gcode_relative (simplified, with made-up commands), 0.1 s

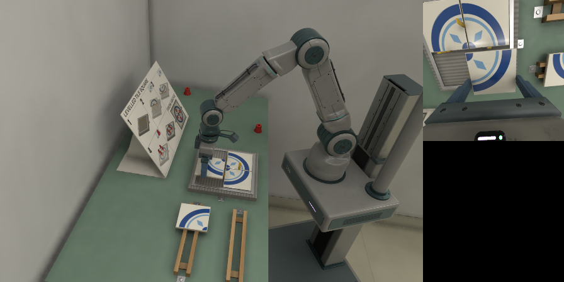R 523 -68 83, 1 0 -100, 40 92 0, 99. Base. Camera 809 797 915, -26 -74 -62, -96 27 7

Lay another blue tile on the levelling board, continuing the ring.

G91 G1 X-0.7 Y-0.5 Z-9.0 A0.0 B0.0 C0.0 S88.0
